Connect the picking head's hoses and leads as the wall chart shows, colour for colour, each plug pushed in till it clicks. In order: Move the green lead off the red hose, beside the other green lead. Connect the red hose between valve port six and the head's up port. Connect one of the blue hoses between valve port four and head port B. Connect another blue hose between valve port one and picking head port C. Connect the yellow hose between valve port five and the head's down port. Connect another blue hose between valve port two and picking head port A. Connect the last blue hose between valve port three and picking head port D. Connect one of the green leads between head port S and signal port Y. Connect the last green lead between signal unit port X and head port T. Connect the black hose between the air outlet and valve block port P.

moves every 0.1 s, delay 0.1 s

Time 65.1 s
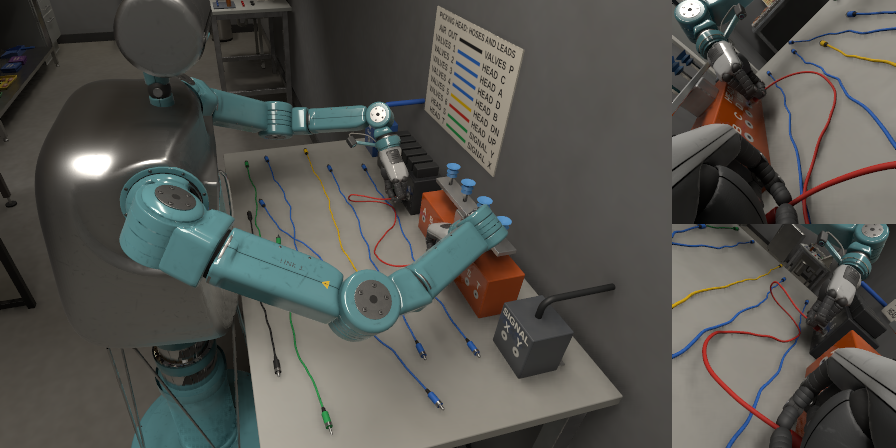C536 R557667445495600509483491598000t518538605i519552608m507545562e513624372 L542667506507599492463510592000t517462606i519447608m507455562e463628543

Lt501493497i501507496
Lt502492496i502508495
Lt502491495i502509494
Lt502489494i502510493
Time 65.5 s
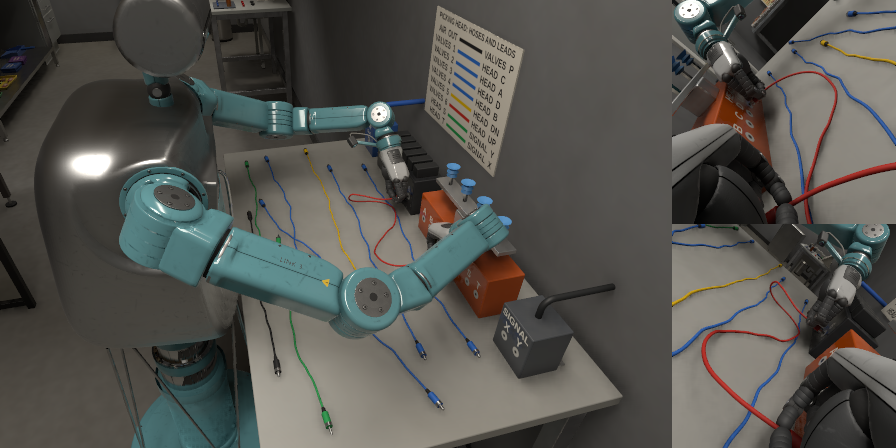C536 R558667445495600509483491598000t518538605i519552608m507545562e513624373 L542667506507599492463510592000t517462606i519447608m507455562e463628543

R503500500 L502500501t501490495
R506499501 L505500501t501489494i501511493
R508499501 L508500502t502488493i502512492
R509499501 L509499503t502487493
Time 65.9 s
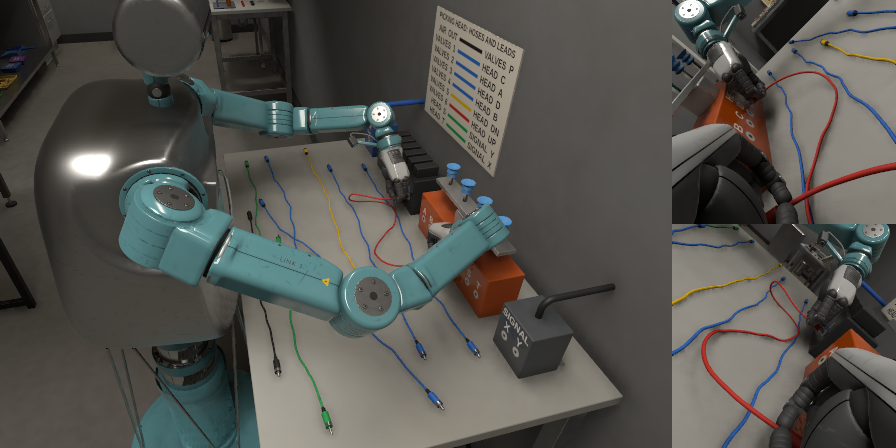C536 R558667445495600509483491598000t518538605i519552608m507545562e513624374 L542667506507599492463510592000t518462606i519448608m507455562e464628543

R510500501 L511499503
R510500501 L512499504
R509500501 L510500504
hold
